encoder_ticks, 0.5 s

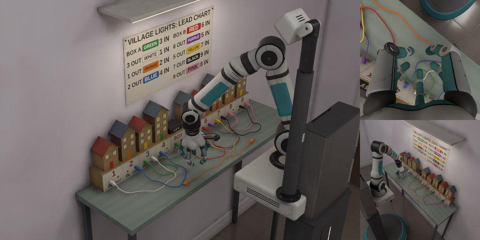R joints -28 12 129 -17 45 -29, 421 136 939, 4 -22 -98, 35 92 -19, 51, tips 0 -34 146, 32 -10 147, 20 27 147, -20 27 146, -32 -10 146. Torso joints 667. Base. Camera -800 1597 2229, 58 -64 -50, -74 -67 1
1725,2181,3511,1854,2561,1723,51,0,-34,146,32,-10,147,20,27,147,-20,27,146,-32,-10,146,667,0,0,2048

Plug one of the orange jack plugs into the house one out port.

1583,2259,3446,1849,2640,1648,51,0,-33,146,31,-10,147,20,27,147,-20,27,146,-31,-10,146,667,0,0,2048
